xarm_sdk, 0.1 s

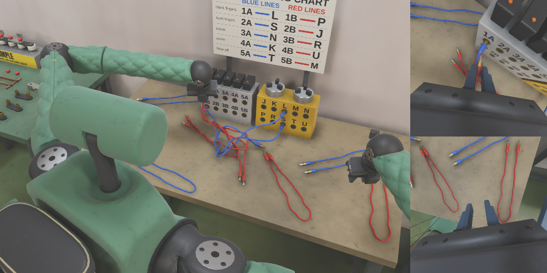R 677 -332 177, 32 27 -91, 65 -76 0, 27. L 765 332 142, 40 29 -87, 58 -81 0, 12. Base. Camera -256 -527 1076, 58 49 -65, 62 -78 -3
right.set_servo_cartesian([676.7, -332.3, 176.8, -179.9, -24.6, 40.1])
right.set_gripper_position(206)
left.set_servo_cartesian([765.3, 331.9, 142.4, -179.7, -29.4, 35.6])
left.set_gripper_position(95)
base.move(0.0, 0.0, 0.0)

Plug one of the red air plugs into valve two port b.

right.set_servo_cartesian([676.9, -332.4, 177.4, -179.9, -24.6, 40.1])
left.set_servo_cartesian([779.2, 321.3, 143.9, -179.8, -31.9, 22.2])
left.set_gripper_position(0)
